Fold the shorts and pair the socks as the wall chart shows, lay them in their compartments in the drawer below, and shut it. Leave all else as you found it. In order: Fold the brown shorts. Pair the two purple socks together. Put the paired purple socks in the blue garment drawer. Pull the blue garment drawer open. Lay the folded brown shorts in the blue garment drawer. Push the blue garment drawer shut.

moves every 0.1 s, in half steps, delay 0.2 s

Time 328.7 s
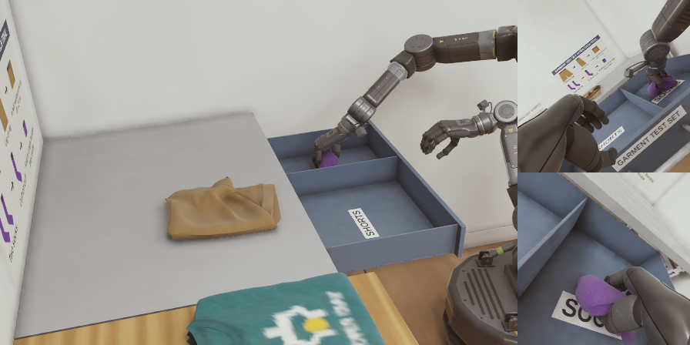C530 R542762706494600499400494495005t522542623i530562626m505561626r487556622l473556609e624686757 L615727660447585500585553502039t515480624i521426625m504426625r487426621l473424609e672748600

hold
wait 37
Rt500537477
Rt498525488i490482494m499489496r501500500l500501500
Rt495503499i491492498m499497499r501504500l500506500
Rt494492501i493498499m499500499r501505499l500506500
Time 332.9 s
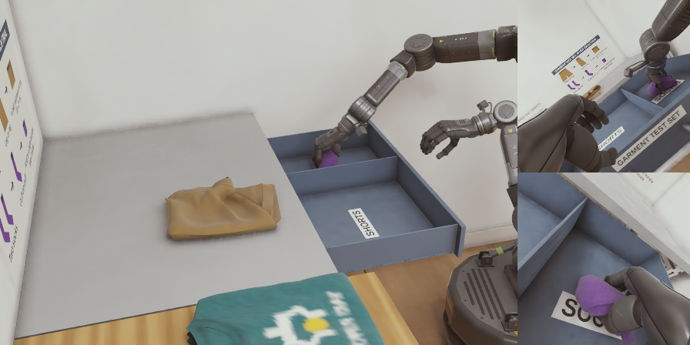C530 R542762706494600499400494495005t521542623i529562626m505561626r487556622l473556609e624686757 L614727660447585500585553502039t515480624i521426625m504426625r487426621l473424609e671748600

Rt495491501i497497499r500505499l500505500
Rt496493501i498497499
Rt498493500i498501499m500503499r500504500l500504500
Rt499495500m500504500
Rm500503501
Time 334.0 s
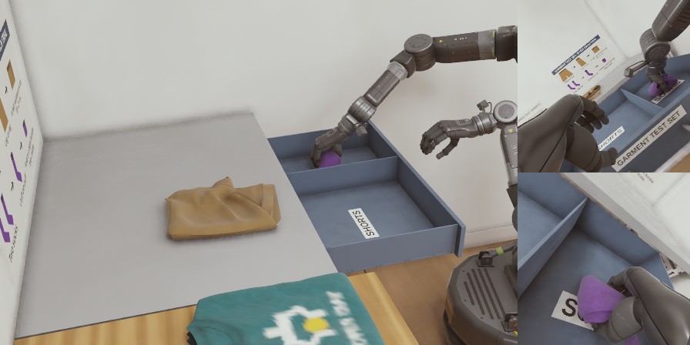C530 R542762706494600499400494495028t514524624i521566625m504567625r488567621l472569609e624686757 L614727660447585500585553502039t515480624i521426625m504426625r487426621l473424609e671748600

hold
Rt500496500i500505500m500505500r500505500l500505500
Rt500496500i500504500m500504500r500505500l500504500
hold
hold
Rt500497500i500504500m500503500r500503500l500504500
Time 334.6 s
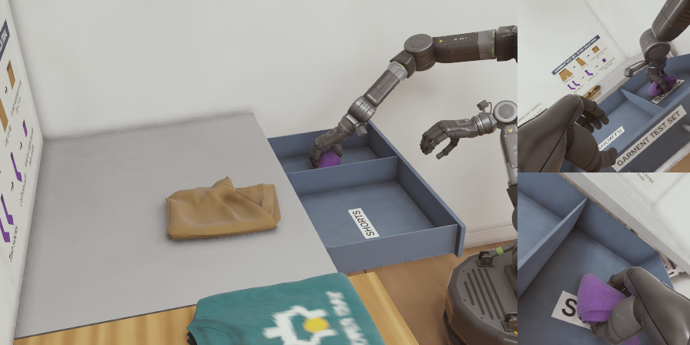C530 R542762706494600499400494495036t515521624i521572625m504572625r488573621l472575610e624686757 L614727660447585500585553502039t515480624i521426625m504426625r487426621l473424609e672748600

Rt500497500m500503500
hold
hold
Rt500496500i500503500m500504500r500503500l500503500
Ri500503500r500504500
Ri500503500r500503500
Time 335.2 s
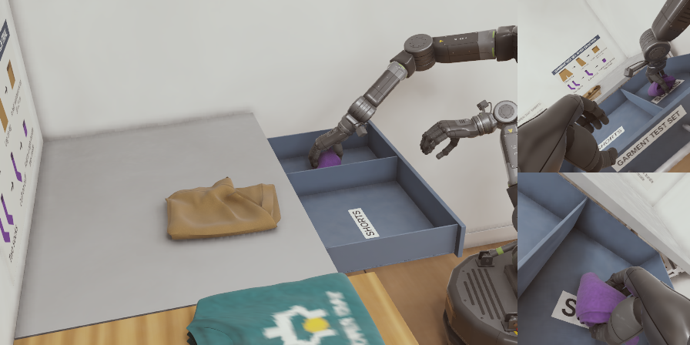C530 R542762706494600499400494495044t515518624i521576625m504576625r488577621l472579610e624686757 L614727660447585500585553502039t515480624i521426625m504426625r487426621l473424609e672748600

hold
Rt500497500i500504500m500503500r500503500l500504500
hold
hold
hold
Rt501496500i500503500m500504500r500504500l500503500
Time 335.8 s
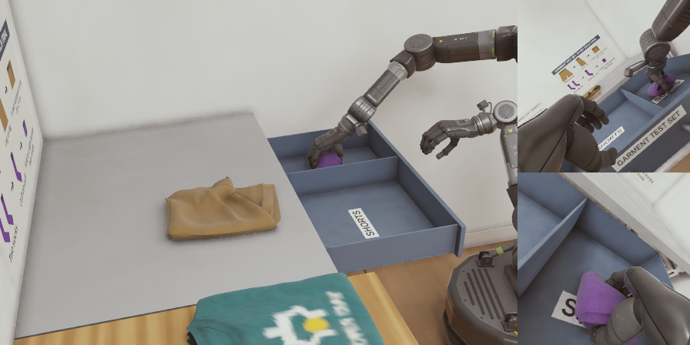C530 R542762706494600499400494495055t515512624i521582625m504582625r488582621l472585610e624686757 L614727660447585500585553502039t515480624i521426625m504426625r487426621l473424609e672748600

hold
Rt500497500i500503500
Rl501500500
Rt500496500i500504500m500504500r500503500l501503499
hold
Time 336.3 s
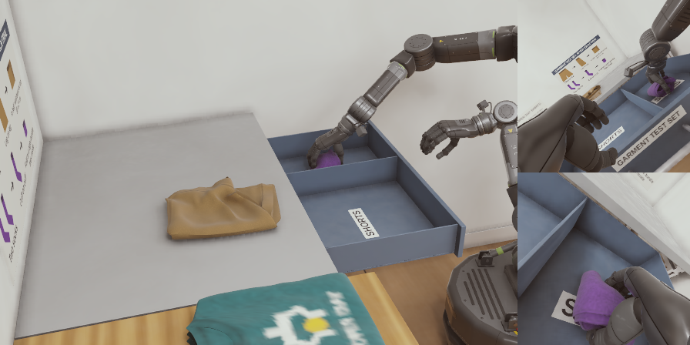C530 R542762706494600499400494495063t515508624i521586625m504586625r488586621l472588609e624686757 L614727660447585500585553502039t515480624i521426625m504426625r487426621l473424609e672748600

Rr500503500
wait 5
Rt500497500i500503500m501503500r500503500l500502499
hold
R500496498t500495500i500505500m500505500r500505500l499505498
R500496498502500498500t500497500i500503500m500502500r500502500l499505498
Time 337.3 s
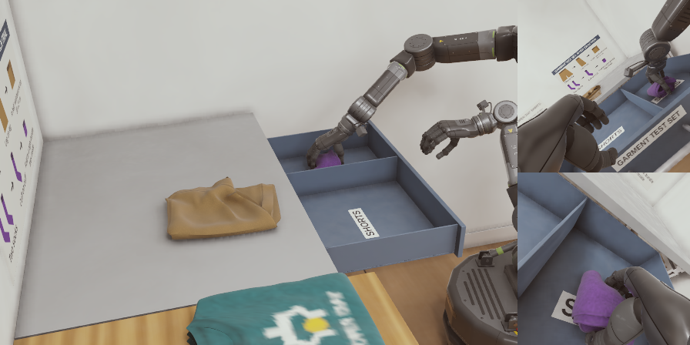C530 R542762706494600499400494495074t515503624i521591626m504591625r487592621l473591609e624686757 L614727660447585500585553502039t515480624i521426625m504426625r487426621l473424609e672748600

Rt500494500i500505500m500505500r500505500l499507497
R502496500t500497500i500503500m500503500r500503500l500504498
Rt500494500i500506500m500507500r500507500l499507497
R500494500t500497500i500503500m500503500r500503500l499505498
Rt500495499i500505499m500506500r500506500l499507497
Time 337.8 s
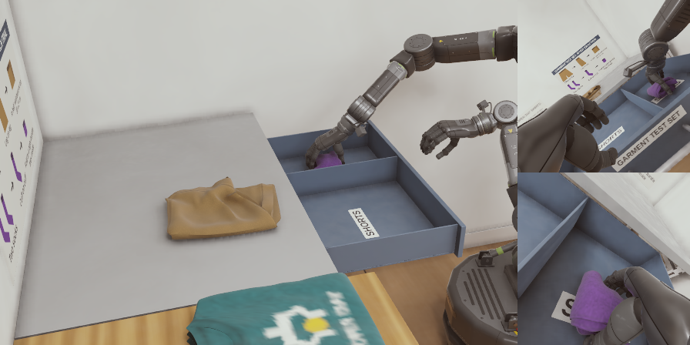C530 R542762706495600500400495495085t515497624i521597626m504597625r487597622l473595607e624686756 L614727660447585500585553502039t515480624i521426625m504426625r487426621l473424609e672748600

R502494498m500503500r500503500
R502494498t500496499i500504499m500505500r500505500l500504498
R502492500t500499500i500501500m500501500r500501500l500502499
R502492500t500498500i500502500m500502500r500502500l500502499
R502488500l500501499
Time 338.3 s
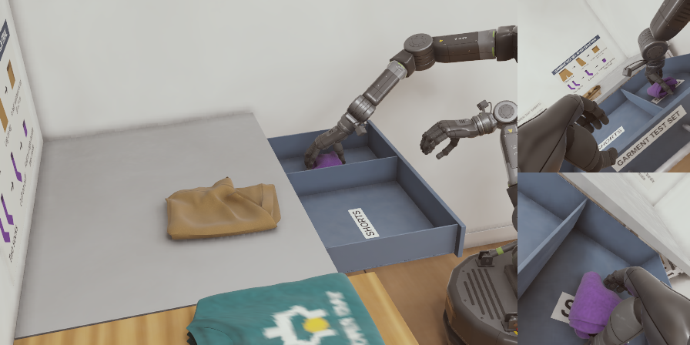C530 R541761706495600500400495495096t515490624i521604625m504604625r487605622l472603603e624686757 L614727660447585500585553502039t515480624i521426625m504426625r487426621l473424609e672748600

R500484498
R500480500m500501500
R502476500
R502474500
R502472500
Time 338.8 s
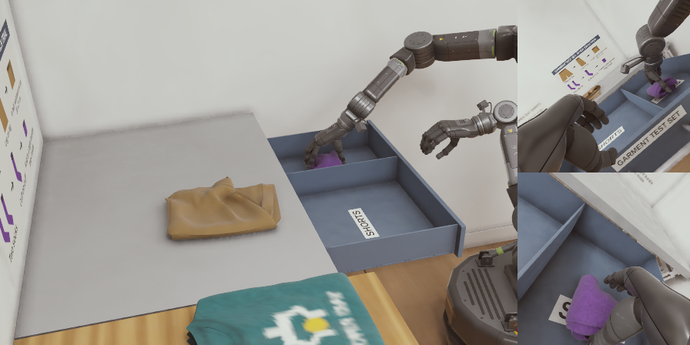C530 R541757706495600500400495495096t515489623i521605624m504605625r487606622l473600604e624684758 L614727660447585500585553502039t515480624i521426625m504426625r487426621l473424609e672748600

R502470500
R502470500
R502470498
R500470498e498480502
R500470500e498478502
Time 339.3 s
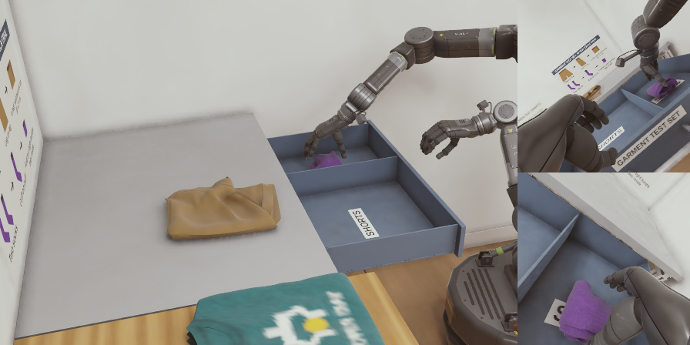C530 R541750706495600500400495495096t515489623i521605624m504605625r487606622l473600604e624680759 L614727660447585500585553502039t515480624i521426625m504426625r487426621l473424609e672748600

R502470500
R502466498
R502466498
R500466500
R502466500
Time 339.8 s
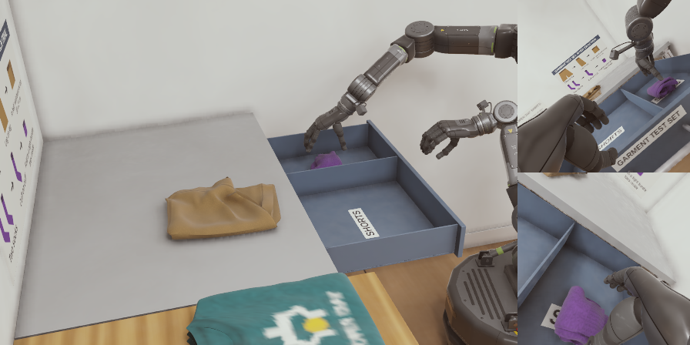C530 R541742706495600500400495495096t515489623i521605624m504605625r487606622l473600604e624675760 L614727660447585500585553502039t515480624i521426625m504426625r487426621l473424609e671749601

R502466500
R502476498
hold
hold
hold
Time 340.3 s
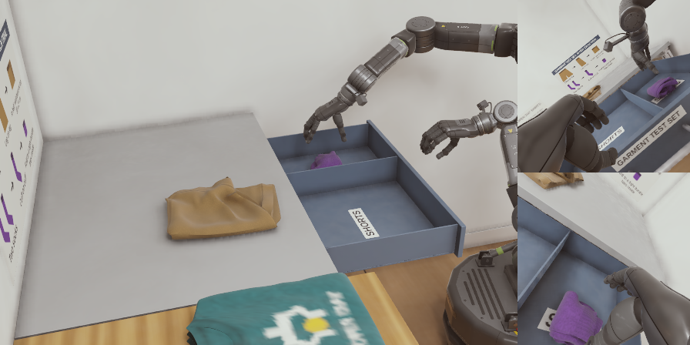C530 R541737706495600500400495495096t515489623i521605624m504605625r487606622l473600604e624672761 L614727660447585500585553502039t515480624i521426625m504426625r487426621l473424609e671749601

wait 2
R502492500500502500500 L490494493500502500500m500499500r500499500l500499500
R502486500i500499500m500499500r500499500 L477492489500504498500t500502500i500499500r500498500
R502480500500502500500 L469490484500504496500l500499500
R504480502500504500500t500501500l499503499 L467488484500504496500i500498500m500498500r500498500l500498500
R506480502 L463486484500506496500
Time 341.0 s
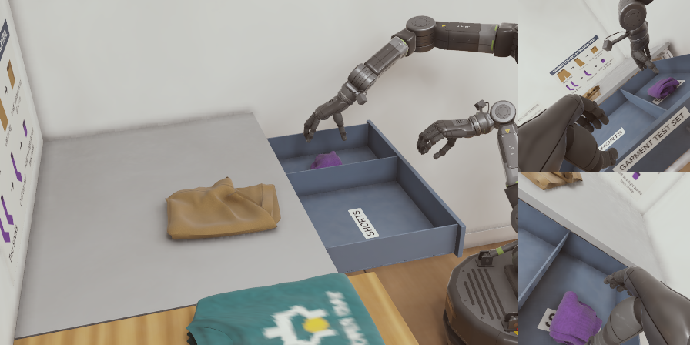C530 R541735706495600500400495496096t515489623i521604625m504605625r487605622l473600604e624672761 L610726659449586501586551500041t515481624i521426625m504425625r487425621l473423609e669747599

R508478502500504502500m500499500r500499500 L459486484500506496500t500502500i499498500m500497500r500498500l500498500e471480478
R508476500500504502500i500499500 L455486482498506496500
R508476502500504500500t500501501i500499501m500499500l500499500 L451484481498506496500t500503500i500497500m500498500r500497500l500498500
R510478503500504500500m500499500 L447484481500508496500l500498500
R510476503500504500500i500499501m500499500r500499500l500499501 L445482481500508496500t501503500i500497500m500498500r500498500l500497500
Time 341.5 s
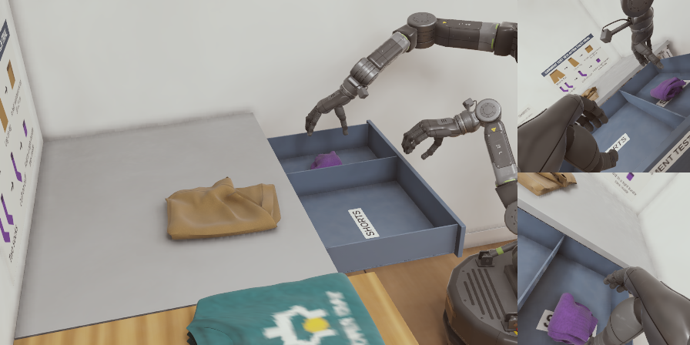C530 R543729706495600500400495500096t515490624i521603625m504604625r487604622l472603603e625669763 L598723654453588503588547494046t514483624i521423625m504422625r487422621l473420609e661743594

R512474503500506500500m500499500l501498501e502478502 L441482481500508496500
R514474503500506500500t500501500r500498500l500499501e504480504 L437482483500508496500t500503500i500498500m500497500r500498500l500498500
R516474503500508500500t500506501i500498500m500499500r500499500 L431480480498514492500i500498500r500498500l500498500
R520472503500510500500t500501500i500501500m500498500r500499500l500503499 L425478478497520490500t500502500i500498500m500498500r500497500l500498500
R526472503500510500500t500503500m500499500r500499500l500499500 L417476477497522488500t500502500i500497500m500498500r500497500l500498500
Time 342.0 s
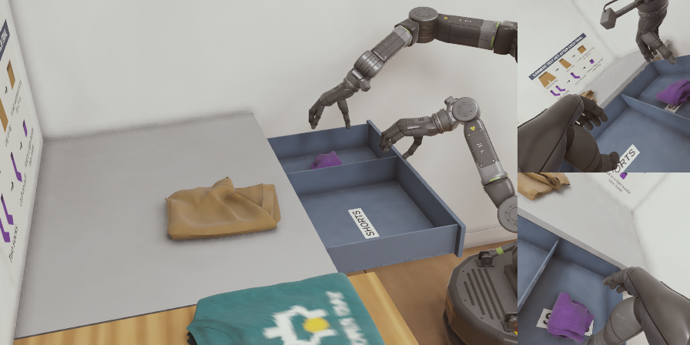C530 R545724707495600500400495504095t515492624i521601626m504603625r487602622l472601604e626665764 L584719650457590506589543488052t515487624i521420625m504419625r487420621l473417609e655738591

R530472504500510502500t500507501i500501500m500497500r500498500 L411476477497522488500t500502500m500498500l500498500
R532470502500512502500t500499500i500500499m500498500 L407474479497524490500t500503500i500497500m500497500r500497500l500497500
R534474500500512500500t500503501i500501500l500501500 L409476481497524490500l500498500
R536474496500512500500t500496499m500499500r500499500 L413476485495524488500t500503500i500497500m500497500r501497500l500498500
R534476494500510500500t500501500i500501500r500498500 L418478492495524488500i500498500
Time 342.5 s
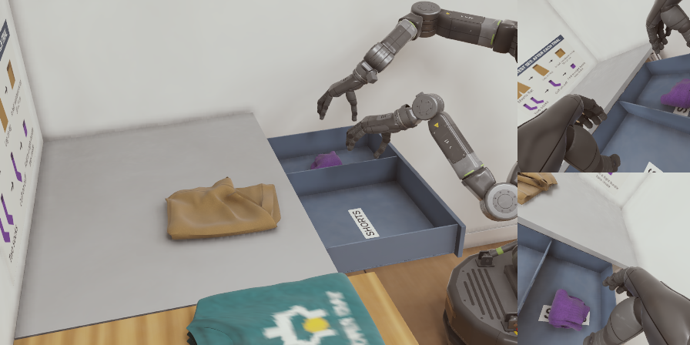C530 R553717708493600501401493516089t515496625i521600626m504600625r487600622l473597606e628661768 L558713645471595510589531465060t515490624i521416625m504416625r487415621l473413609e638722587

R531478490500510500500t500506501i500495501m500497500e498480492 L430482500497524490500t500503500i500497500m500497500r500497500l500498500
R525482485500512500500t500500499i500496500m500498500l500499500 L444488507497522490500r500498500
R523484477502514500500t500504500i500499500r500499500 L453490513494520492500t500503500i500497500m500497500r500497500l500498499
R522484471502516500500t500497499i500502499m500499500r500499500l500501500 L461490518494518496500i500499500r500499500
R524486467500516500500t500501500i500501500m500498500r500499500l500500501 L465492518496518498500t500503500i500498500m500497500r500498500l499496499
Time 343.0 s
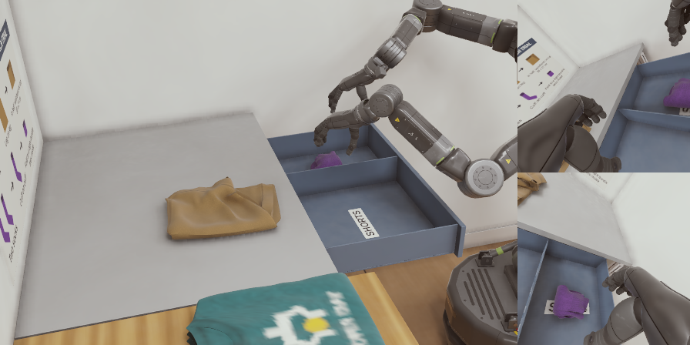C530 R560712704493600502404493527083t515499625i521597626m504597625r487598622l472598605e628656766 L540709645484598511582519446067t515494624i521412625m504412625r488411621l473411609e625707593

R526488465500516500500t500498499i500499499r500498500l500499501 L467494518496518496500m500499500
R526490461500516500500t500502500i500499500m500499500 L471494520496516496500t500503500i500497500m500498500r500497500l499495498
R526490459502516502500t500507500i500497500m500498500l500499501 L473494521496514496500i500498500r500498500
R524490459502514502500t500500501i500499500m500499500r500499500 L477494519496512498500t500502500i500498500m500497500r500497500l500497499
R524492457500514500500t500498500i500498500r500499500 L479494519496514498500
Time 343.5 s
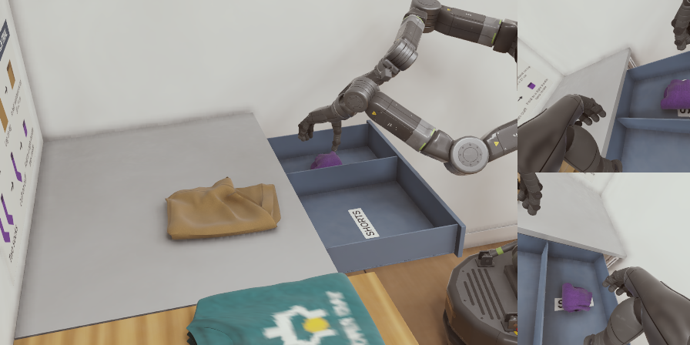C530 R566709696493600503408492539082t515499624i521597626m504596625r487596622l472597606e625655758 L532708650489599510574514435073t515497624i521409625m504409625r488409621l473409609e619698601

R524494459500512500500i500499500e489492453 L481496519496512498500t500502500i500498500r500498500l499496498
R522496461500512500500t500499499i500498500r500499500 L483496519496512498500i500498500m500499500l500497499
R520494463500510500500t500503500m500498500l500499500 L487496517498510498500t500502500m500499500r500499500
R518496467500510500500t500501500m500499500l500501500 L489496515498508498500
R511496481l500499500 L495496510498506500500
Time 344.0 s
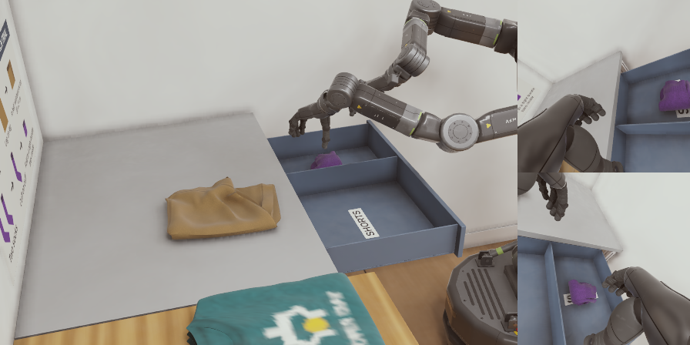C530 R572708684492600504414491551080t515500624i521594626m504594625r488595621l472596606e621653745 L526708655494600507566510425078t515500624i521407625m504407625r488406621l473406607e615685612

Rt500499500m500501500l500499501
Rl500499501
Rl500499501
Rl500501500
Rl500501500
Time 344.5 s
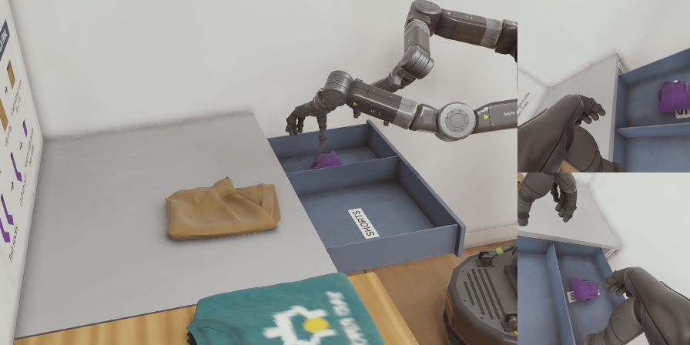C530 R573708682493600505416491553079t515500624i521594626m504594625r488595621l472595607e620653742 L525708656494600507564509423079t515500624i521406625m504406625r488406621l473405607e614681615

L504498502
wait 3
B500502499
B501508498
B503516496
B504525494
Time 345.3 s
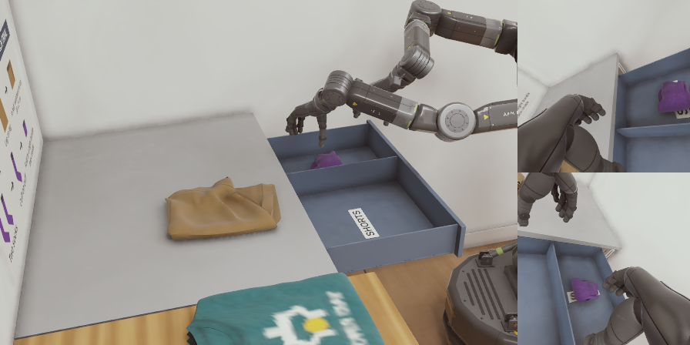C530 R573708681492600504416491553079t515500624i521594626m504594625r488595621l472596607e620653741 L525708656494600506564509423079t515500624i521406625m504406625r488406621l473405607e614681614

B505533491
L504498494 B507540489
B508547487
B509553486
R502498498 B510558485
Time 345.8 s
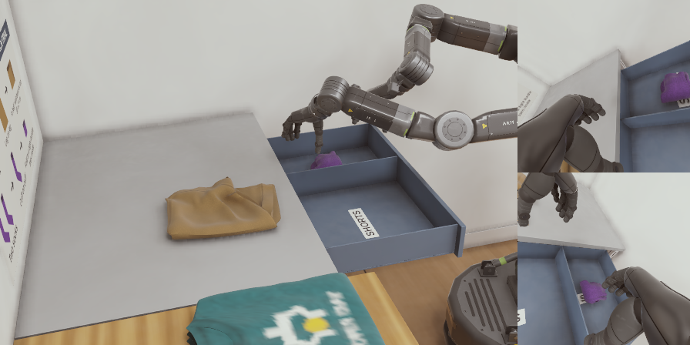C530 R569708667493600505418491556079t515500624i521594626m504594625r488595621l472596607e619653725 L521708644494600507561509421079t515500624i521406625m504406625r488406621l473405607e608682598

B511562484
B511564483
B511567482
B512568481
B512567482
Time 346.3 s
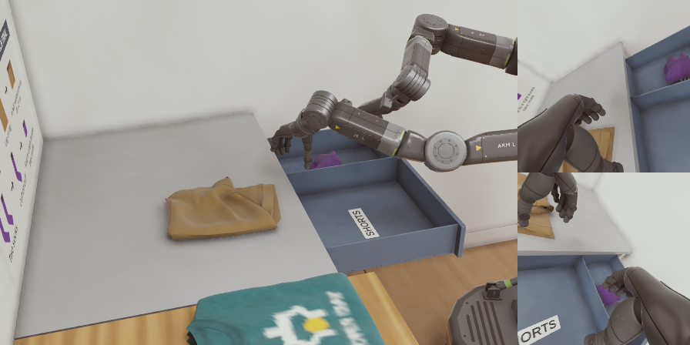C530 R562708642493600505421491561079t515500624i521594626m504594625r488595621l472596607e615653697 L512708622495600507556509417079t515500624i521406625m504406625r488406621l473405607e596682572

B511566482
B511564483
B510559484
B509555485
B508549487
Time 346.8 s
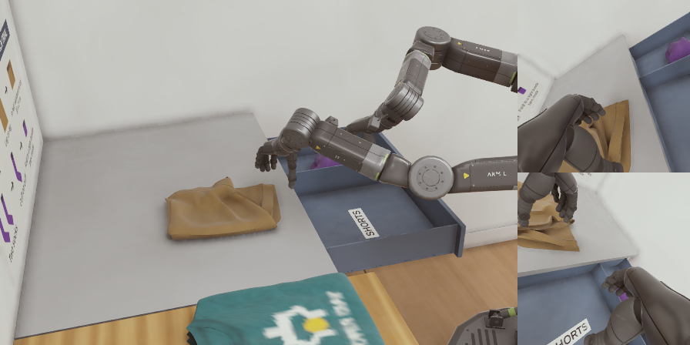C530 R552708617493600506425491566079t515500624i521594626m504594625r488595621l472596607e609653669 L501708600495600508550509414079t515500624i521406625m504406625r488406621l473405607e582682545

B508544489
B506536491
B505528492
B503521494
B502511497
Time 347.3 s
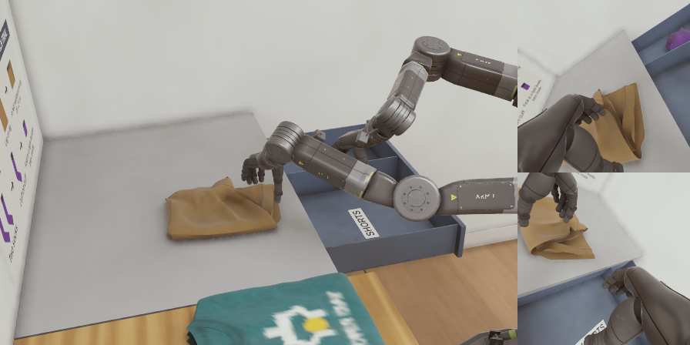C530 R545708602494600506428491569079t515500624i521594626m504594625r488595621l472596607e604653652 L494708587496600508547509412079t515500624i521406625m504406625r488406621l473405607e572682529

B502505499
L505496503 B508506499
B519513497
B531521495
B539527493
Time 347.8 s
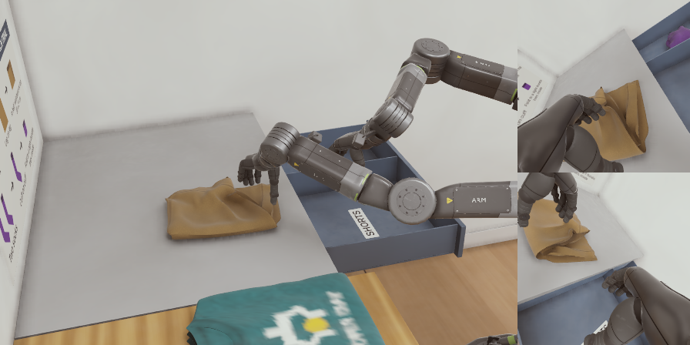C530 R542707600493600506429491570079t515500624i521594626m504594625r488595621l472596607e600653648 L490707586495600507546509411079t515501624i521406625m504406625r488406621l473405607e566681525

B547533492
B550535492
B551536492
B549534492
B546532492
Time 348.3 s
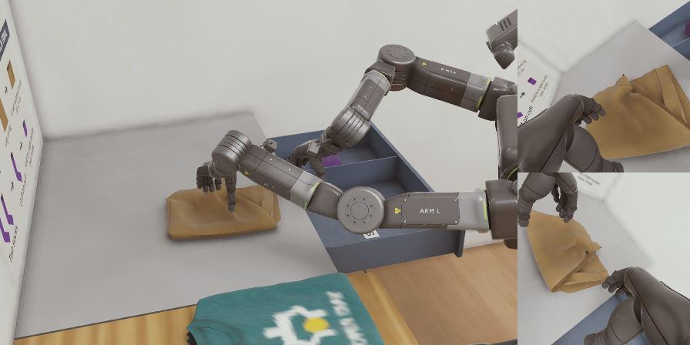C530 R513708593494600506431491572079t515500624i521594626m504594625r488595621l472596607e574653639 L461708580496600508543509410079t515501624i521406625m504406625r488406621l473405607e537682518

B538526494
B529520495
B519513497
B508506498
hold
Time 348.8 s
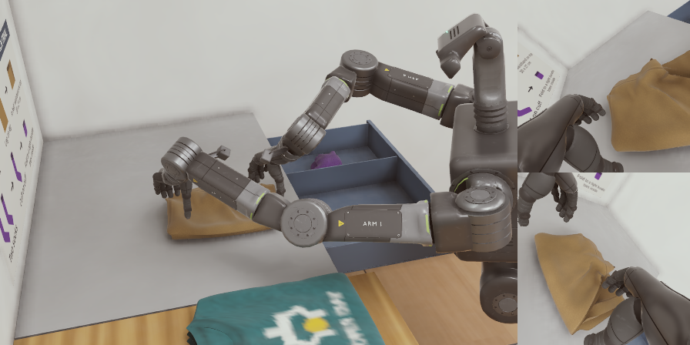C530 R492708588494600507432491573079t515500624i521594626m504594625r488595621l472596607e555653634 L440708576496600508541509409079t515501624i521406625m504406625r488406621l473405607e515682513

hold
hold
hold
hold
hold
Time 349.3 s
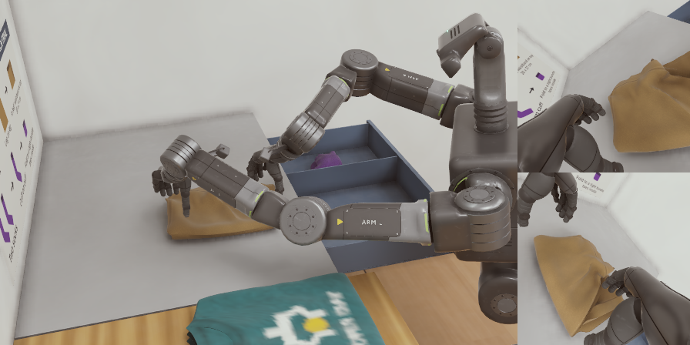C530 R493708588494600506433491573079t515500624i521594626m504594625r488595621l472596607e555653634 L441708577496600508541509409079t515501624i521406625m504406625r488406621l473405607e515682513

hold
hold
hold
hold
R498506500t500499500i500501500 L505504503500498500500i500499500m500499500r500499500
R496512499500498500500t500498500i500502500m500501500r500501500l500501500 L508512507t500501500l500499500
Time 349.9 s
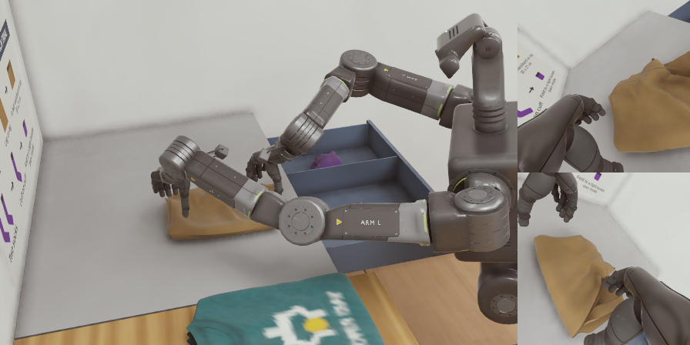C530 R493708588494600506433491573079t515500624i521594626m504594625r488595621l472596607e554653634 L440708577496600508541509409079t515501624i521406625m504406625r488406621l473405607e515682513

R495518497 L508518509500496500500i500499500r500499500
R493520497498498498500t500498500i500502500m500502500r500502500l500501499 L508518509500494500500t500501500i500499500m500499500r500499500
R493524497498496498500 L510522508498494498500i500499500r500499500
R494524499t500498500i500502500m500502500r500502500l500503499 L508524509498494498500t500501500i500498500m500498500r500498500l500499499
R494526499500496500500i500501500 L508524510500494500500
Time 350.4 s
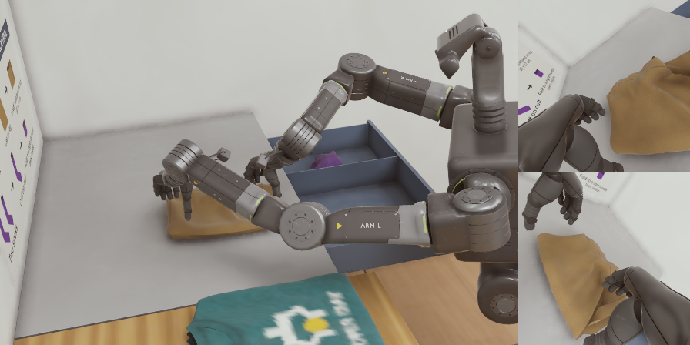C530 R491712588495600505431493572084t515497624i521596626m504596625r487596622l473595607e554656633 L441712578496600507545508411081t515502624i521405625m504405625r487404622l473404606e515686513

R496526499i500501500m500502500r500502500l499504498 L508526509500494500500t500501500l499498499
R498526498498498498500 L505528505498494500500l500501501
R498526500498498498500 L505526505
R498526502 L505526503500498500500l500500501
R500526502e497510497 L504524501500498500500
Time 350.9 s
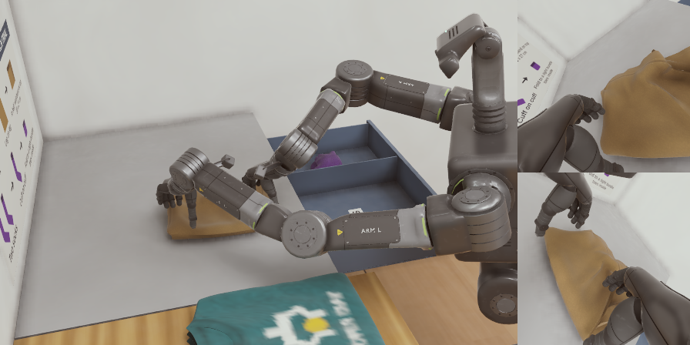C530 R489720587496600504429494570088t515496624i521598626m504598625r487599622l473595607e553661633 L443720580497600506549507413084t515503624i521403625m504404625r487403622l472403606e517691513

R502524500 L504524501
R500520500 L502522502500498500500
R500520500500498500500 L502520502
R500518500 L504518501
R502516500 L504514501
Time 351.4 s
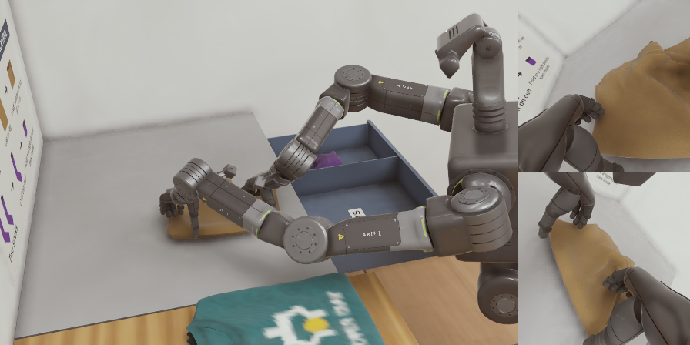C530 R489727588496600504429494570088t515496624i521598626m504598625r487599622l473595607e552664633 L443727581497600506551507414085t515503624i521403625m504404625r487403622l473404607e518695514

R502512500 L504510499
R502506500 L502504500
L502500500
hold
hold
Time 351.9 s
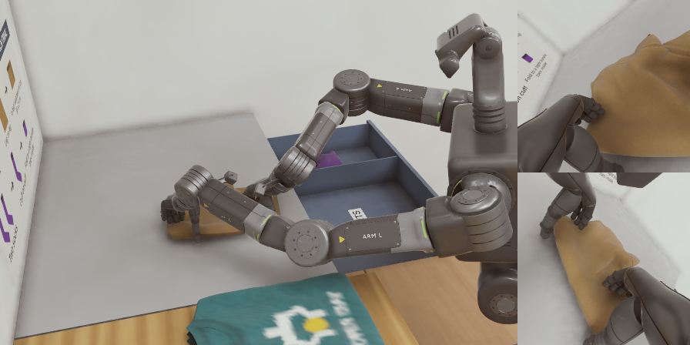C530 R488730588496600504428494569088t515496624i521598626m504598625r487599622l473595607e552666633 L443730581497600506551507414085t515503624i521403625m504404625r487403622l473404607e518696514

R502498502 L504500499
R502502502 L504502499
R502504500 L502502500
R502504500 L502504500
R502504500 L502504502
R502506502 L504506499
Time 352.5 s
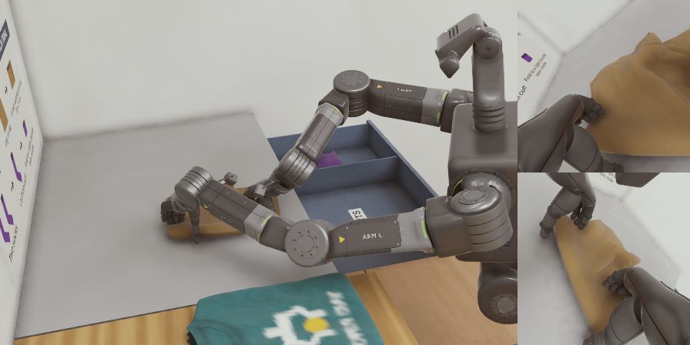C530 R488731588496600504428494569088t515496624i521598626m504598625r487599622l473595607e552666633 L443731581497600506551507414085t515503624i521403625m504404625r487403622l473404607e518696514

R502506502 L504504499
R502506502 L502506500m501499500
R502506500
L502504502
L502504502498500498500
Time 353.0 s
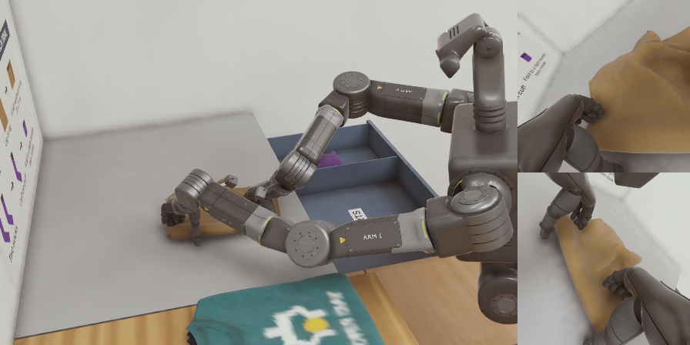C530 R489733588495600504428494569088t515496624i521598626m504598625r487599622l473595607e552667633 L443733581496600506551507414085t515503624i521403625m504403625r487403622l473404607e518697514

R500504502 L504504499
Rt500501500m500499500r500496500l500501500 L504504499t501497500m500501500r500504500l500502501
R500504502t501509502i500496501m500497501r500494500l500499501 L502506500t501491501i500503500m500502500r500506500l500503501
Rt500502500i500498500r500498500l500501499 L502506502t500498500i500502500m500503500r500502500l499500500
Rt500506501i500498501r500497500l500498501 Li500503500l500499499
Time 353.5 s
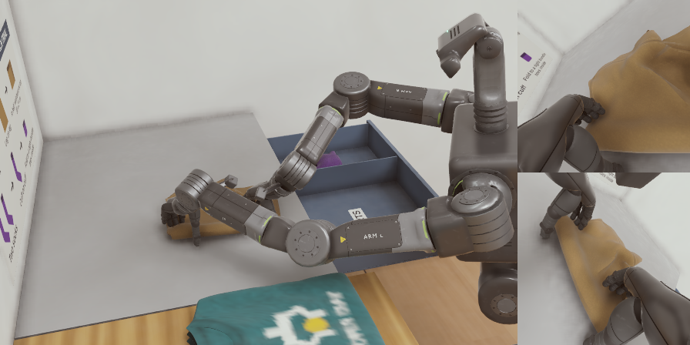C530 R488733588495600505428493569085t515498625i521597626m504598625r487596621l473595607e552667632 L443733582496600506551507414081t515500624i521404625m504404625r487406622l473406607e518696514

Rt500515500i500492501m500495500 Lm500502501
Rt500498499i500499499m500499500r500501500l499503499 Lt500502500
R502506500497500497500t500502500i500498500m500498500r500498500l500501500 Li500503500m500502501l500499500
Rt500489498i500501499m500500501r500502500l500503499
R504504499t500497499i500497500m500496500r500498500l500499500 Lt500497500m500501500r500505500l500504502
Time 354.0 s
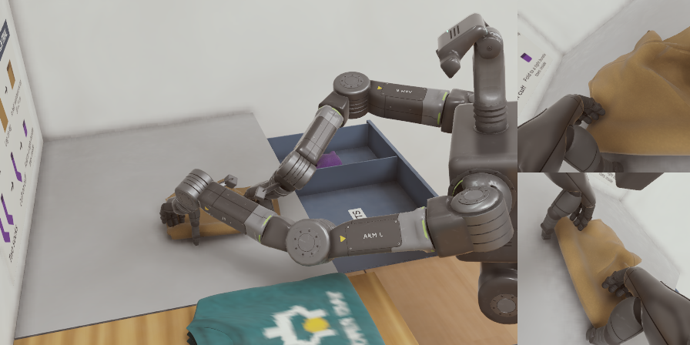C530 R488733588495600505428493570076t515504625i521595625m504596625r488594622l472595607e552668632 L443733582496600506551507414080t515501624i521405625m504406625r487406622l473404606e518696515

Rt500507500i500495500r500496500l500497501 Lt500490501i500505501m500503500r500506500l500506502
R502504502t500501500i500498500m500497500r500498500l500499501 L504508499t500497500i500503500r500502500l500499500
R502504500t500507501i500495501m500497501r500496500l500499500 Lt500493501i500506501r500503500l500501501
Rt501516500i500489501m500494501r500496500l499499500 L503506497t501483500i500512501m500505501r500503500l500503501
R502506500t502530496i500482500m500490500l500498501 L503506497t502468496i500519500m501510500r500504500l500506502
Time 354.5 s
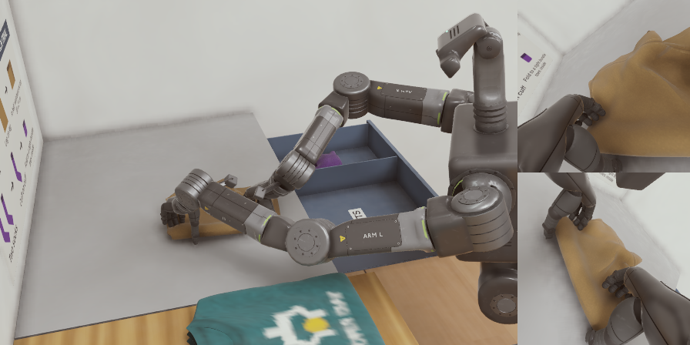C530 R488733588495600504428494570074t515505625i521594625m504594625r488591621l473592608e552668633 L443733582496600506551507414074t515496625i521407625m504407625r487410622l473406607e518696515

Rt502533493i500479499m500488499r500497500l500498501 Lt503462492i499523498m501512499r500503500l500504501
R504506499i500480498m500486499r500493500l500494500 Lt502475493i499522497m500513499r500507500l499505499
Rt500509497i500487498r500495500l500494500 Lt501491497i500515498m500507500r500506500l500506500
R503506497t499489503i500498500m500498501r500498500l500498500 L502508498t499511503i500502500m500500501r500502500l499500499
Rt498473505i500509501m500505501r500503500l500503500 Lt498526505i501491501m500494501r500497500l499495499
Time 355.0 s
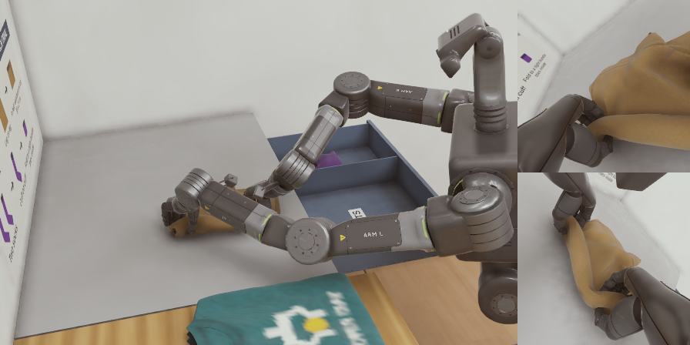C530 R488733589495600504429493570022t517540619i521574625m504580624r488583621l473584609e552667633 L443733582496600506551507414020t518460619i520428624m504422624r487418622l473419610e518696515

Rt498470504i500512501m500506501l501501500 Lt498528504i500488501m500493501r500496500l499494499
Rt499478502i500512501m500506501l500502500 L503506495t498522502i501487501m500493501
Rt500490500i500510500m500504501r500501500l500502500 L502506498t499510500i500489501m500495501
Ri501509500m500503501 Lt500503500i501491500m500496501
Li500492500
